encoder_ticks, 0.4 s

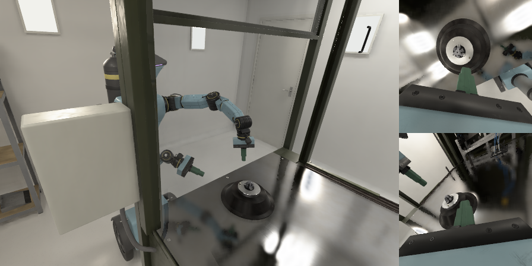R joints 39 9 -58 95 -5 -44 -121, 555 93 209, 81 52 -27, 46 -85 -26, 0. L joints 106 29 -123 51 -67 71 -29, 634 325 264, 17 2 -99, -70 -70 -14, 0. Torso joints 339. Camera 1213 -469 841, -71 57 -42, 61 79 4
2494,2152,1387,3130,1992,1546,670,0,3258,2380,647,2630,1286,2860,1716,0,339

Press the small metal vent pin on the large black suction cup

2497,2152,1388,3135,1997,1540,669,0,3261,2380,649,2630,1285,2864,1716,0,299
